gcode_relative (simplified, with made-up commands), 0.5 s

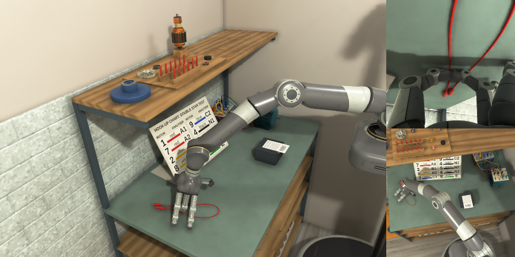R 725 451 6, 22 20 -95, -53 85 5, 0, tips 0 -11 158, 30 120 161, 0 6 161, -30 112 167. Base. Camera 160 1200 910, 47 -73 -49, -86 -51 -6

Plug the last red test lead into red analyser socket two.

G91 G1 X-9.5 Y-7.4 Z50.5 A1.4 B3.6 C-13.0 S0.0
M100 (thumb) 0.0 -1.3 1.2
M100 (index) 0.0 -8.3 5.1
M100 (middle) 0.0 2.7 3.3
M100 (ring) 0.0 -3.8 3.0
